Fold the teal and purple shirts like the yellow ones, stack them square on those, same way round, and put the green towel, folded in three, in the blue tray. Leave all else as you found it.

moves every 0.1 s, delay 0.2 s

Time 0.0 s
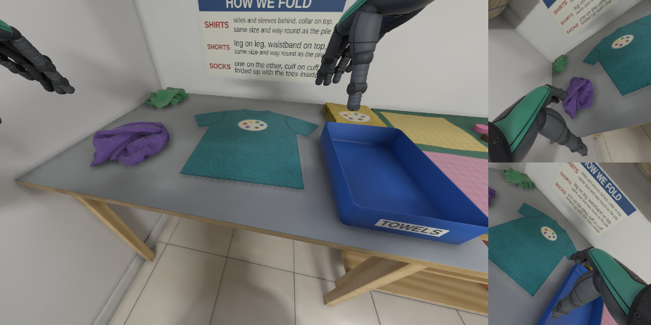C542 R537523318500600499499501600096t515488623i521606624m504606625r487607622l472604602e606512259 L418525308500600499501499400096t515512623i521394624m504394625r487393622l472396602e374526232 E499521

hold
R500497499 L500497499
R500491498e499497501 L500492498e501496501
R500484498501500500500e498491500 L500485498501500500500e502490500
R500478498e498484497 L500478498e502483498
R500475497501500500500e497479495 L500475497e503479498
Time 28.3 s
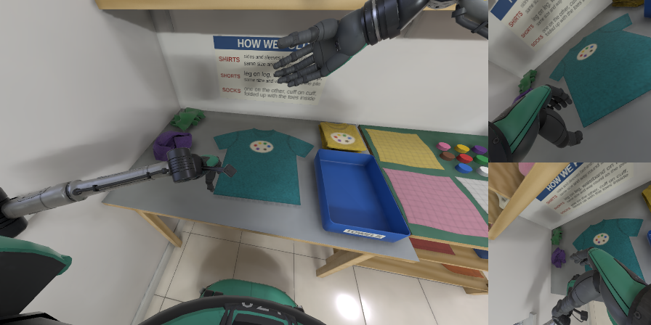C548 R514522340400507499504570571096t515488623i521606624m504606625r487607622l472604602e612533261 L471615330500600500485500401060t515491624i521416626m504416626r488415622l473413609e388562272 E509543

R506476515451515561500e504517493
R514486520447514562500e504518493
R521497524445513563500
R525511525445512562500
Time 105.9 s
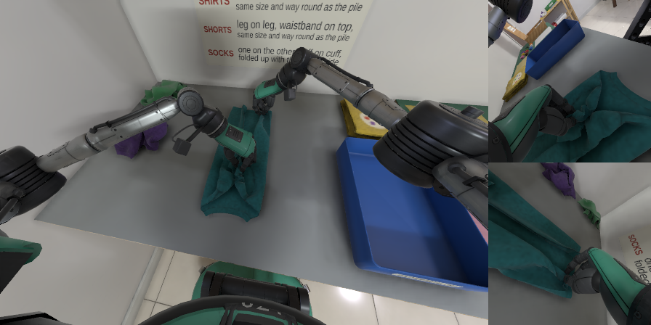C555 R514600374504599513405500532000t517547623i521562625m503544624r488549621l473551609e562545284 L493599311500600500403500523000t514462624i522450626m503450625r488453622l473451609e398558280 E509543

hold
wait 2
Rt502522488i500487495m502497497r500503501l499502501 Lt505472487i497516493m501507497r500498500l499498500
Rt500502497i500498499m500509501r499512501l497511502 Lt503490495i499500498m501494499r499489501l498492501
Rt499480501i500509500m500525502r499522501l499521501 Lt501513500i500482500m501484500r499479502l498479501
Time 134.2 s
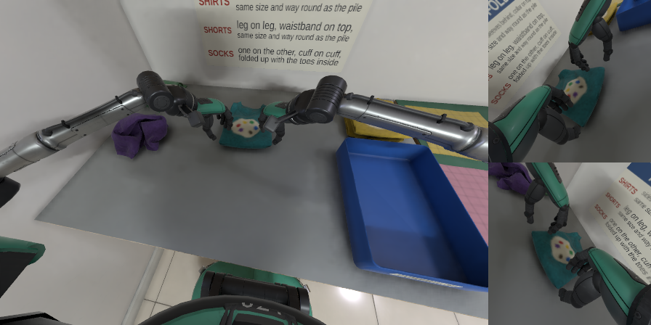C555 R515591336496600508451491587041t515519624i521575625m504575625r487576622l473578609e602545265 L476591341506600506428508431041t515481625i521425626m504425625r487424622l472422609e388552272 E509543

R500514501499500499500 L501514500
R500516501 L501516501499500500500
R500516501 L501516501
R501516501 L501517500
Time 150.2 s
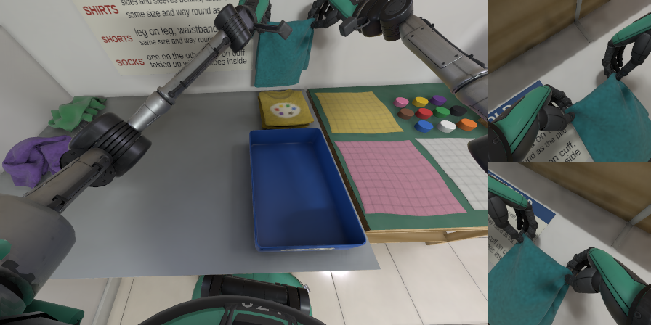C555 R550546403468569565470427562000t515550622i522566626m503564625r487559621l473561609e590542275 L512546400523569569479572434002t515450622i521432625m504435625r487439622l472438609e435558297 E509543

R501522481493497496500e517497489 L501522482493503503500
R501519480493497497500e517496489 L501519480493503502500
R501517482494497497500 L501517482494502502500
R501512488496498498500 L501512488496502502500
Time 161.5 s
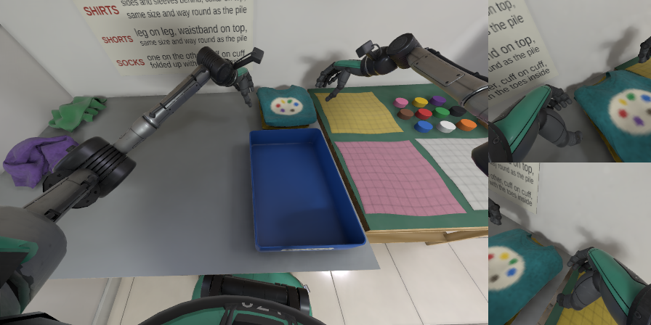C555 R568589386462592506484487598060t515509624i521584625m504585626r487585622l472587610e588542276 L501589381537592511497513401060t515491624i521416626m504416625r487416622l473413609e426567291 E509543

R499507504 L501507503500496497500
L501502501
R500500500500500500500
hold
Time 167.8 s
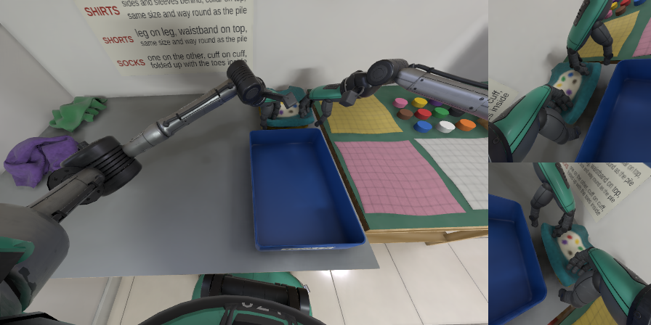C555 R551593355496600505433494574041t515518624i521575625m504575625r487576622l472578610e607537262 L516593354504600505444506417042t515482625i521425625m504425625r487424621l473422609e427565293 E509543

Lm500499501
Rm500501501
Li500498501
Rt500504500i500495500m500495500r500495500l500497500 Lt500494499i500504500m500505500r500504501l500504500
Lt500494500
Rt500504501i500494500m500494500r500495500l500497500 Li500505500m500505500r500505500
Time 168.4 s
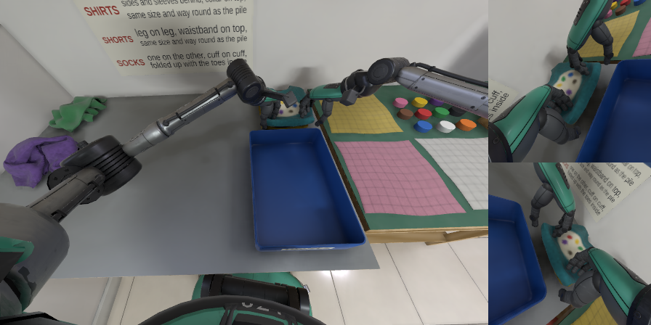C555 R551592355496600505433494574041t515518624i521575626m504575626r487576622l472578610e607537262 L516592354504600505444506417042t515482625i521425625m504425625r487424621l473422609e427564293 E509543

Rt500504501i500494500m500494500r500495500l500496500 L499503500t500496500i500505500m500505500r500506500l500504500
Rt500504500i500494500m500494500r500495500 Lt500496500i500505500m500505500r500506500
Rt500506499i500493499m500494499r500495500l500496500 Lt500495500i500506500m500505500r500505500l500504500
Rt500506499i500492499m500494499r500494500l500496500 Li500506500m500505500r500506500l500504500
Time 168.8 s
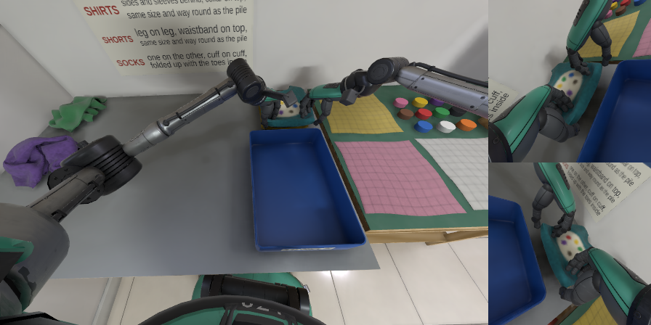C555 R551592355496600505433494574031t515523625i521570626m504570626r487569622l472574610e607537262 L516592354504600505444506418031t515475624i521429626m504429625r487431622l473427609e427564292 E509543

Ri500492500m500494500r500494500l500495500 Lt500496500i500506500m500506500r500506500l500505500
Rt500503500m500495500r500494500l500495500 Lt500496500i500508500m500506500r500506500l500505500
Rt500503500i500499499m500495500r500494500l500494500 Lt500496500i500508499m500506499r500506500l500505500
Rt500503500m500494499r500494500l500494500 Lt500495500i500509499m500507499r500506500l500505500
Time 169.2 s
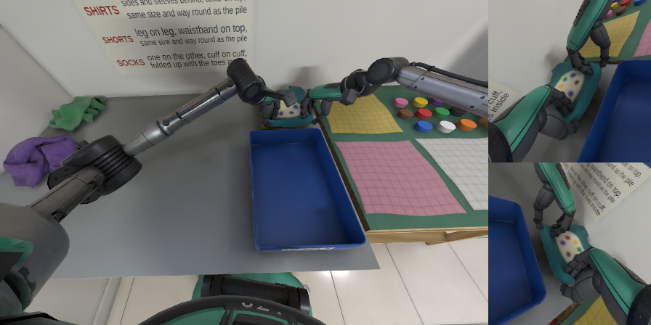C555 R551592355496600505433494574021t515529624i521566627m504564626r487562622l472569610e607537262 L516592354504600505444506417023t515470625i521432626m504433626r487438622l473432610e428564292 E509543

Rt500504500m500494499r500494500l500494500 Lt500495500i500510499r500506500l500505500
Rt500504500m500494499r500494500l500494500 Lt499495500i500504499m500506500r500506500l500506500
Rt500504500m500499499r500494500l500494500 Lt499495500m500505500r500506500l500506500
Rt500504500r500494499l501494500 Lt500494500m500506500r500506499l500506500
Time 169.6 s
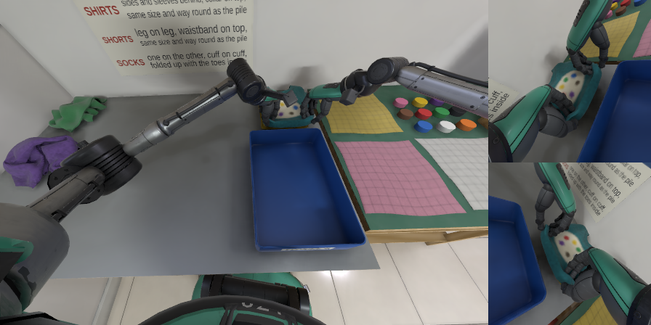C555 R551592355496600505433494574016t515532624i521566625m504561626r487554622l472561610e607537262 L516592354504600505444506417012t516465625i522438627m504439626r487445622l473438610e428564292 E509543

Rt500505500r500495499l501493500 Lt500493499m500507499r500506499l500506500
Rl500494499 Lt500492499m500502499l500506500
Rt499505500i501500500m500499500l500494499 Lt500492499r500502500l500506500
Rt500505500
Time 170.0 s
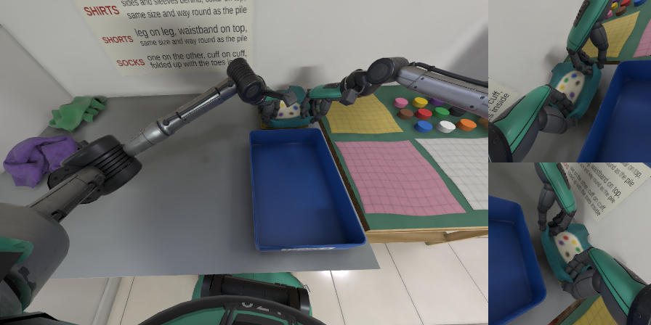C555 R551592355496600505433494574013t515536625i521566625m504562625r487548621l472553610e607537262 L516592354504600505444506418007t515462625i522438626m504441627r487452621l473446610e428564293 E509543

Rt500506500m500499500 Lt500492497i499505498m500504498r500493500l500497500
Rt500507500 Lt501480491i499512496m500508497r500494500
Lt503470485i499518494m500511496
Rt500505499i499499500r500507501l500504501 Lt504467483i499519493m501512495
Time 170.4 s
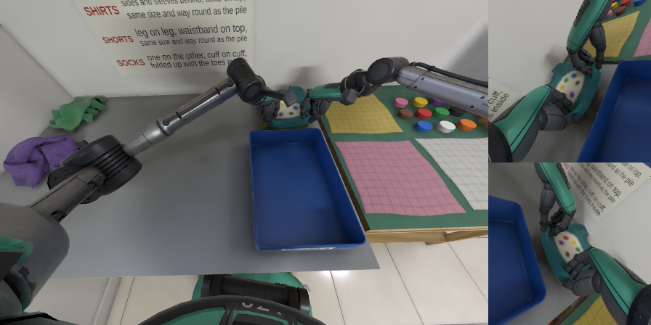C555 R551592355496600505433494574009t515541625i521567625m504562626r487547621l472549609e607537262 L516592354504600505444506417005t516459625i521437626m504440626r487450621l473448610e428564293 E509543

Rt502516494i499491498m500493498r500509500l500510500
Rt503527488i499485496m501490497
Rt504533483i499481494m501487495 Li499519493m500512495
hold
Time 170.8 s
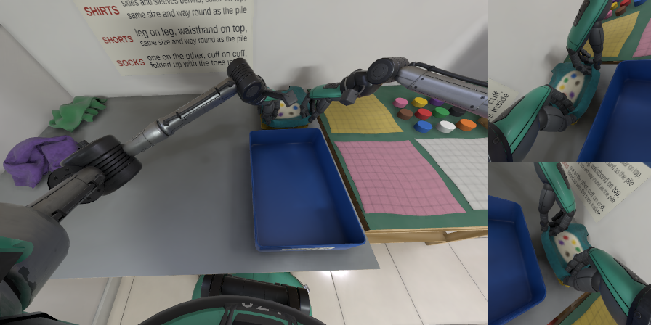C555 R551592355496600505433494574003t515546624i521566625m503563626r487553621l472555609e607537262 L516592354504600505444506417003t516457624i521438626m505440626r487448621l473446610e428564293 E509543

hold
Ri500482494
hold
hold
Rt504530484
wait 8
R501499500500500500500 L498499500500499500500
R501493501 L498493501e496495502
R501484503501500501500 L498485502502500499500
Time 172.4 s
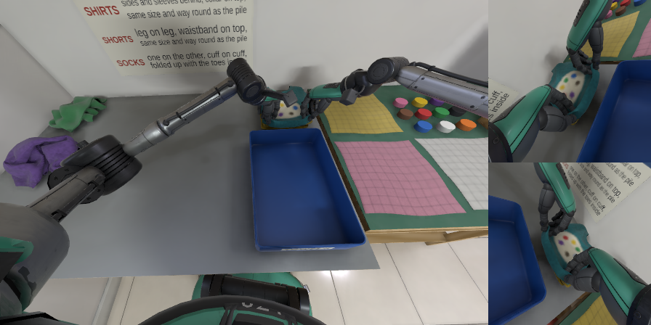C555 R551592355496600505433494574001t515547624i521565625m504563626r487555621l472559609e607537261 L516592354504600505444506417003t516457624i522438626m504440626r487448621l473446610e427564293 E509543

R501477504502501502500 L498478503503500498500
R501474505504502504500 L498474504504499497500
R500475506505502504500e503492497 L498474505505497497500
R499476508505502505500 L497475507506497497500
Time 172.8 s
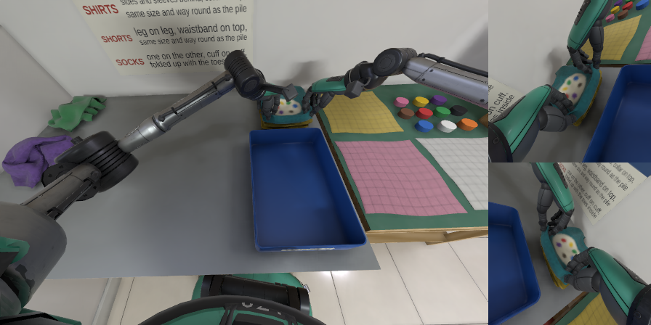C555 R551585356494600507434491574001t515547624i522565625m504563626r487556621l472559609e608535260 L515585354506600508444510417003t516457624i522438626m504440626r487447621l473446610e426561293 E509543

R499475509505503505500 L497476508506497496500
R499476509505503505500 L497477509506497496500
R499477509505503504500 L498477509505497496500
R499481508505502503500 L499480507505498497500
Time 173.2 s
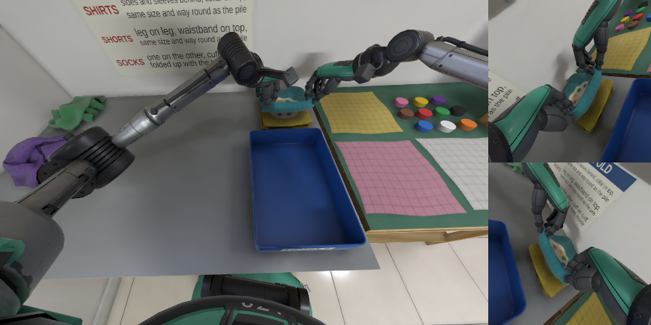C555 R551576360488598514437481576001t515548624i522565625m504563626r487556621l472559609e609533260 L514576358510598516448519416003t515457624i522438626m504440626r487447621l473446610e425560294 E509543

R500486506504502502500 L499486505504499498500
R500492503502501502500 L499493502502499499500t504469483
L500497501
hold
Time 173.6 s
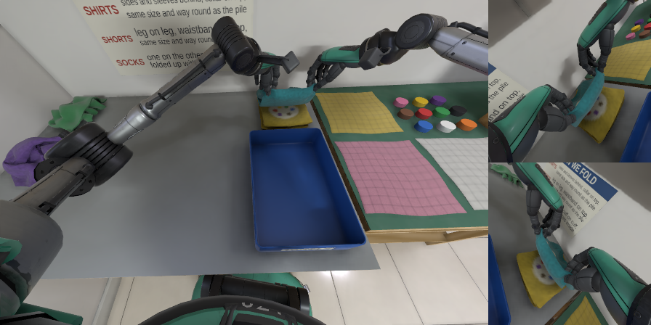C555 R550569363485597520440474576001t515548624i522565625m504563627r487556621l472559609e609532260 L514569361513597522451526417003t515457624i522438626m504440626r487447621l473446610e425558294 E509543

hold
hold
hold
hold
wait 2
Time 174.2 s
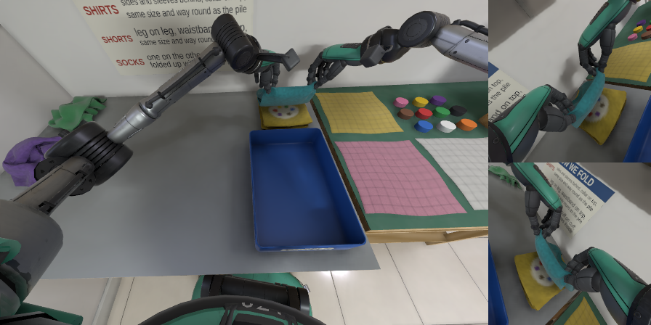C555 R550568363484597520441474576001t515548624i522565625m504563627r487556621l472559609e609532260 L514568361513597522452526416003t515457624i522438626m504440626r487447621l473446610e425558294 E509543

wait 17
R498493502502501501500 L497493501502499499500
R496485505504502503500 L495485503505498498500
R494474510507502505500 L492474506508497496500
R492468512509503506500e499493501 L491468508510497494500
R490466512511504507500e500492500 L489466508511496494500
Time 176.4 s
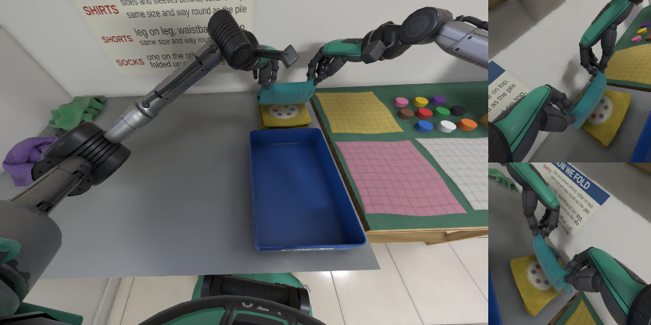C555 R549563366481595525443468576001t515548624i522565625m504563627r487556621l472559609e609532260 L513563362515595528454532417003t515456624i522438626m504440626r487447621l473446610e423558294 E509543

R488468509510504507500 L487469505511496494500
R485473504509503506500 L484473500509497495500e484496496
R480476501507502505500 L479477497507498497500
R473480499506501504500 L473480494506498498500
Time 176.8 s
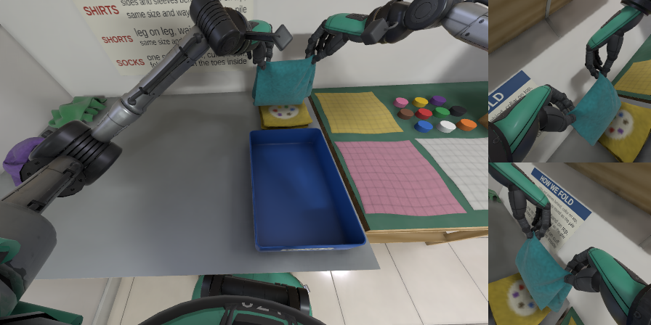C555 R544550370474588539450453573001t514548624i522565625m504564627r487556621l472559609e608529260 L508551365521588542462547421003t515456624i522437626m504439627r487447621l473446610e419557293 E509543

R467481498505501504500 L467483492505498497500t504470484
R464484497505501503500 L463483491505499497500
R464484497505502503500e491492509 L463484490505499498500
R470486498504501503500 L470487491504499498500
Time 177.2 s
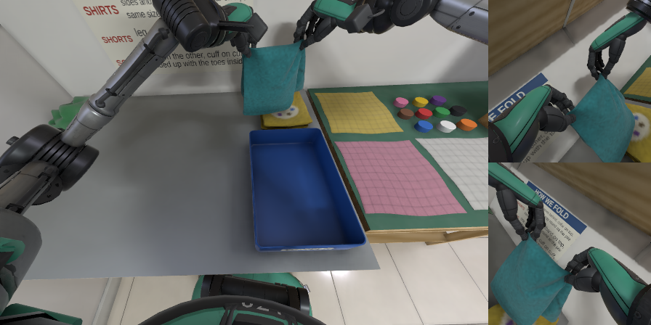C555 R532543370470584546454446570001t514548624i522565625m504564627r487556621l472559609e606527263 L496543363523584550465555424002t515456624i522437626m504439627r487447621l473446610e408556288 E509543

R478489498503501502500 L479490494503499499500
R490495499 L490495497
R497498500501500501500
L500500500
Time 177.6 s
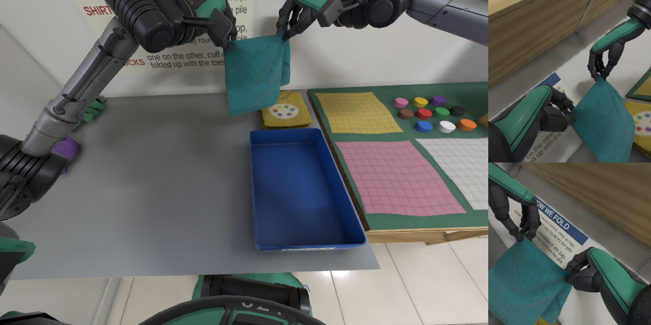C555 R522539370469581550457442569001t514548624i522565625m504564627r487556621l472559609e603525266 L487539360524581554467559426002t515456624i522438626m504439627r487447621l473446610e400555283 E509543

hold
hold
hold
hold
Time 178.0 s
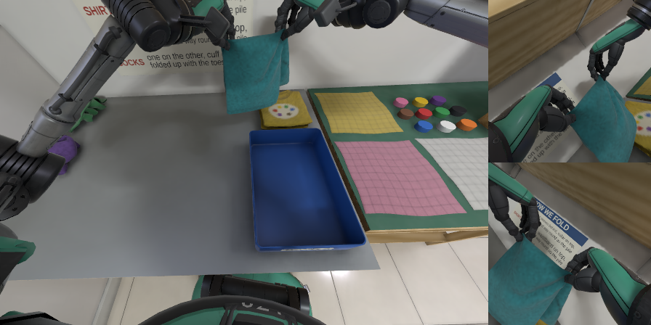C555 R522539370468581550457441568001t514548624i522565625m504564627r487556621l472559609e603526266 L487539360524581554467559426002t515456624i522438626m504439627r487447621l473446610e400554283 E509543

hold
hold
hold
hold
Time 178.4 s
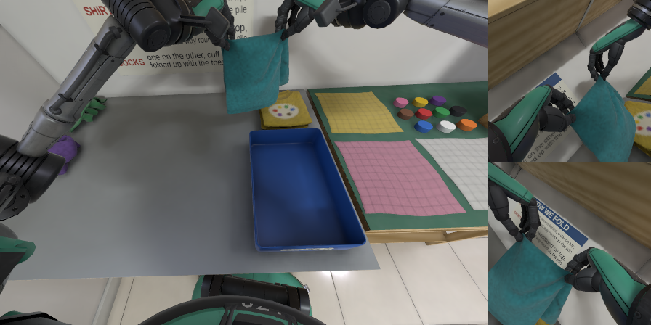C555 R522539370468581550457441568001t514548624i522565625m504564627r487556621l472559609e603526266 L487539360524581554467559426002t515456624i522438626m504439627r487447621l473446610e400554283 E509543

B500502502
B499510508
B497523518
L495500500500500499500 B494536528
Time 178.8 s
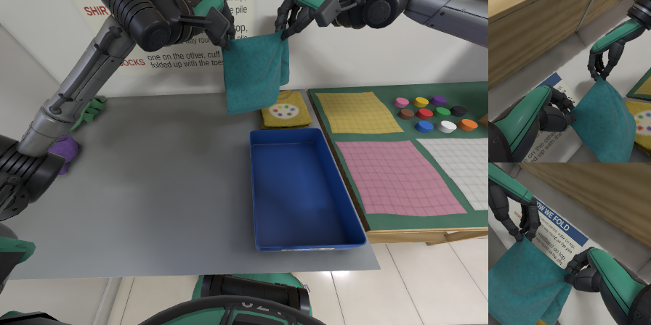C555 R522539370468581550457441568001t514548624i522565625m504564627r487556621l472559609e602526266 L486539360523581554466558426002t515456624i522438626m504439627r487447621l473446610e399554283 E509543

B493546536
B492553540
B492555542
B491553541
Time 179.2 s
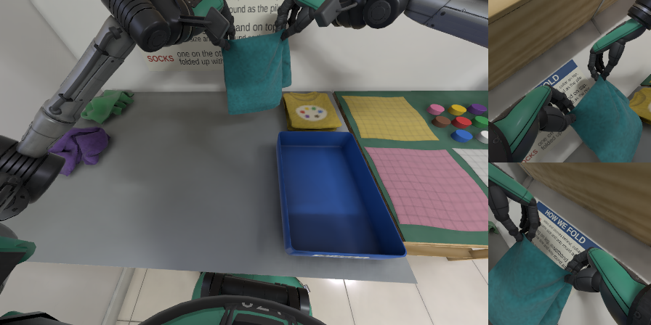C555 R522539370468581550457441568001t515548624i522565625m504564627r487556621l472559609e604526266 L486539360524581554467559426002t515456624i522438626m504439627r487447621l473446610e400555283 E509543

B492548538
B494540531
B496528522
B498514511
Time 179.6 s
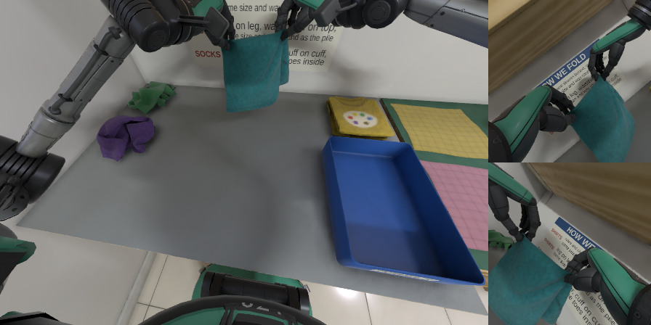C555 R522539370469581550457441568001t515548624i522565625m504564627r487556621l472559609e604526266 L487539360524581554467559426002t515456624i522438626m504439627r487447621l473446610e400555283 E509543

hold
hold
R503500499500500500500
hold
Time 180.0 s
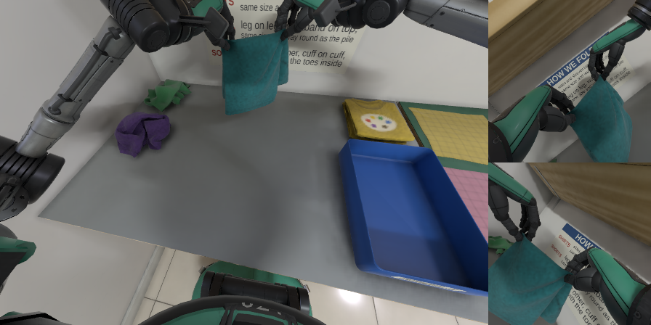C555 R522539370468581550457441568001t515548624i522565625m504564627r487556621l472559609e603526266 L486539360524581554467559426002t515456624i522438626m504439627r487447621l473446610e399555283 E509543

hold
hold
hold
hold
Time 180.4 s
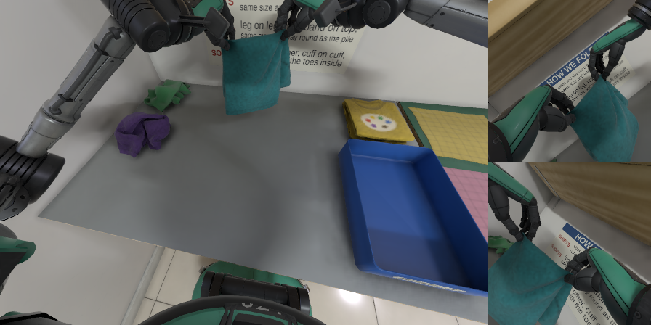C555 R522539370469581550457441568001t515548624i522565625m504564627r487556621l472559609e604526266 L487539360524581554467559426002t515456624i522438626m504439627r487447621l473446610e400555283 E509543

hold
hold
hold
hold
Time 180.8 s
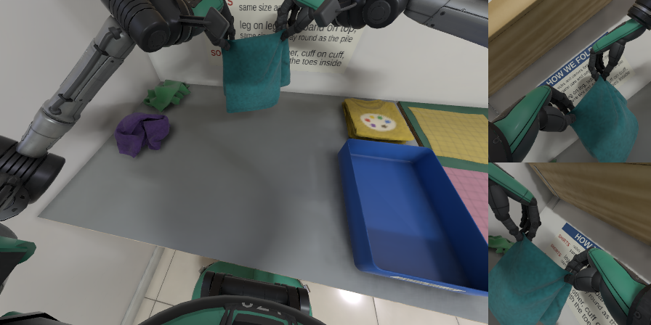C555 R522539370469581550457441568001t515548624i522565625m504564627r487556621l472559609e603526266 L486539360524581554467559426002t515456624i522438626m504439627r487447621l473446610e400555283 E509543

hold
hold
hold
hold
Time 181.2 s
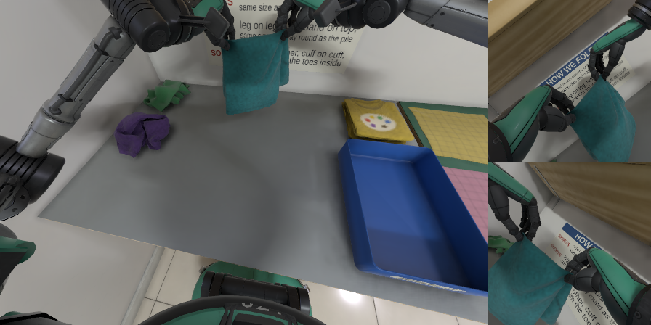C555 R522539370469581550457441568001t515548624i522565625m504564627r487556621l472559609e603526266 L486539360524581554467559426002t515456624i522438626m504439627r487447621l473446610e399555283 E509543

hold
hold
hold
R501504498500503500500 L501503505500503500500
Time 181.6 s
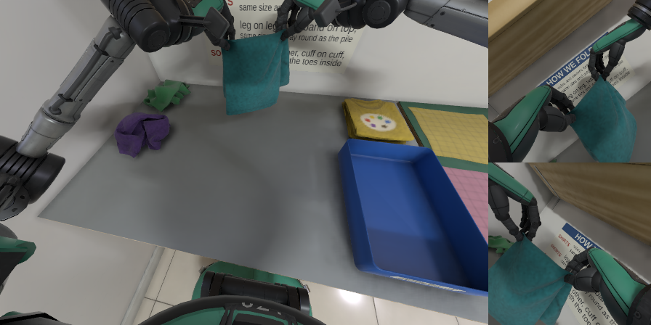C555 R522539370469581550457441568001t515548624i522565625m504564627r487556621l472559609e603526266 L486539360524581554467559426002t515456624i522438626m504439627r487447621l473446610e400555283 E509543

R503508496500506500500 L503508512500506500500
R505514494500509500500 L505514522500509500500
R507517493500512500500 L507518527500511500500
R506521494500513500500 L506521524500513500500
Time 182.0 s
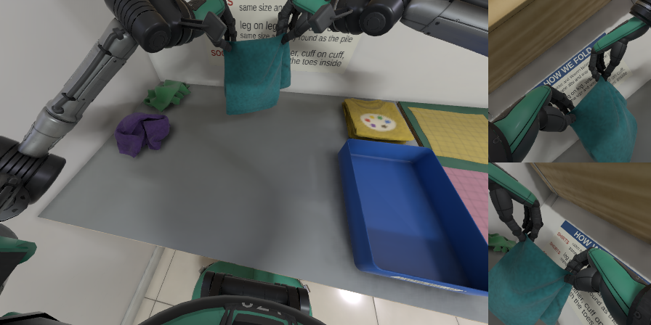C555 R523542368472581552462441571001t515548624i522565625m504564627r487556621l472559609e604528265 L488542365528581552462559429002t515456624i522438626m504439627r487447621l473446610e400555283 E509543

R504523495500512500500 L505523517500512500500
R501527497499507500500 L502527508499507501500
R500530498497503499500e499509500 L501530502498503502500
R499530497495500498500 L500530496496501503500
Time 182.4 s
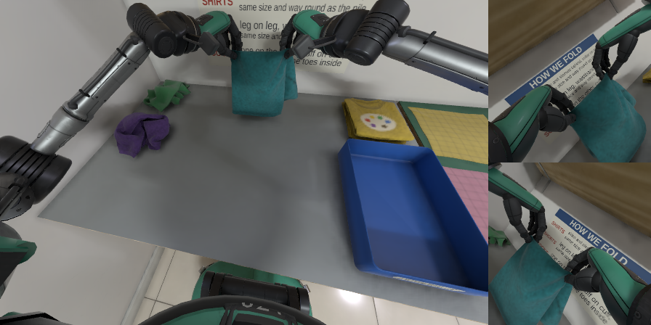C555 R526551366481581555473442577001t514548624i522565625m504564627r487556621l472559609e605536264 L490551372534582546451558434002t515456624i522438626m504439627r487447621l473446610e401556283 E509543

R499528493494499497500 L499527492495501504500
R497526484493498497500 L498525484494502504500
R496524477492498497500 L497524478494502505500
R495522475492498497500 L496523475494502505500
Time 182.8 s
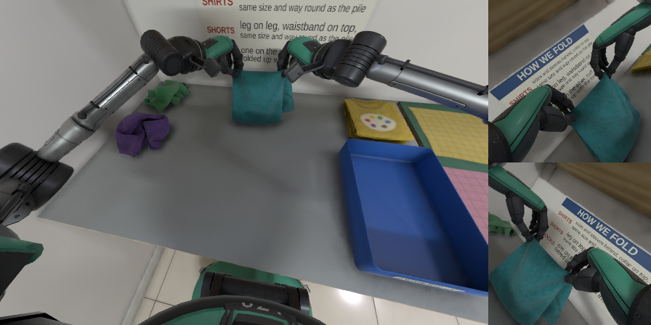C555 R525563363483586548471449581001t514548624i522565625m504564627r487556621l472559609e605538263 L489563369531586540447551432002t515456624i522438626m504439627r487447621l473446610e400558281 E509543

R496522475492498497500 L496522475494502505500
R496523476492497497500 L496523476493503505500
R496523477492497497500e504498496 L497523477493503506500
R496523478492497497500 L497522478493503506500
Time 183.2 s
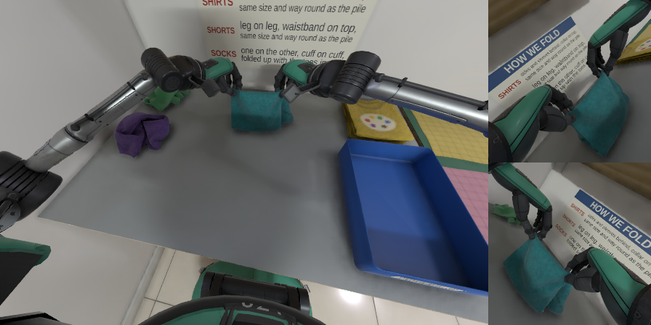C555 R524573353485591538466459585001t514548624i522565625m504564627r487556621l472559609e607539261 L488573359526591532442541430002t516456624i522438626m504440626r487447621l473446610e395559277 E509543

R496522478491497496500 L497522477493503506500e493496495
R496522477491497496500 L497522477493503506500
R496522478492497496500 L497522477493503506500
R496522477492496496500 L497522477493504506500
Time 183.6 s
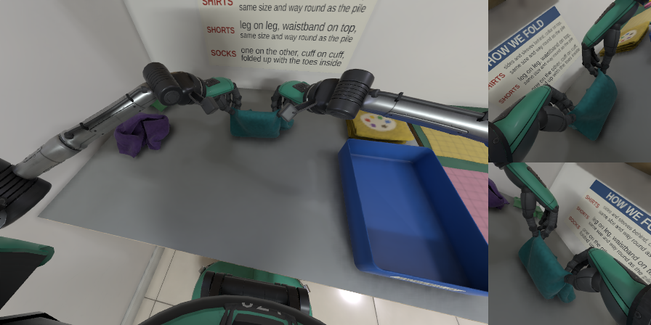C555 R522582343488596527461471587001t515548624i522565625m504563627r487556621l472559609e608539260 L486582349519596522436530429002t516456624i522438626m504440626r487447621l473446610e392558274 E509543

R495522477492496496500 L497522477493504506500
R495522477492496496500 L497522477494504507500
R495522478492496496500 L497522477494504507500
R496522477493496497500 L497522477494503505500
